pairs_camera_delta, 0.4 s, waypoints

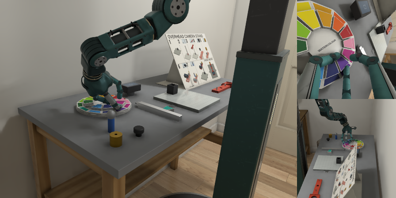R -118 6 829, 41 53 75, 91 -19 -36, 33, tips 0 -28 153, 16 9 150, -24 14 153. Base. Camera 317, 5 -95 -32

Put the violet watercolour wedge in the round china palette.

position x=+0 y=+0 z=+0 rotation rx=+0.0 ry=+0.0 rz=+0.0 grip=-1 thumb thumb_x=+0 thumb_y=-1 thumb_z=+0 index index_x=+0 index_y=+0 index_z=+0 middle middle_x=+0 middle_y=+0 middle_z=+0 | base forward=+0 left=+0 turn_left=+0.0
